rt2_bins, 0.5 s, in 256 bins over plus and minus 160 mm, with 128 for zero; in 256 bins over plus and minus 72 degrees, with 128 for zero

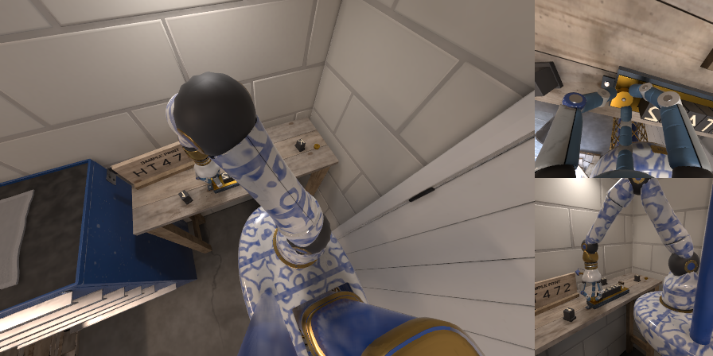R 398 205 46, 0 1 -100, -22 -98 0, 25, tips 0 -21 146, 19 6 147, -16 13 146. Base. Camera 1 128 687, 45 -17 -88, -36 -93 0

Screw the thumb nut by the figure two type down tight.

0 126 130 143 111 130 145 149 128 114 129 139 137 129 114 134 129 128 128 128
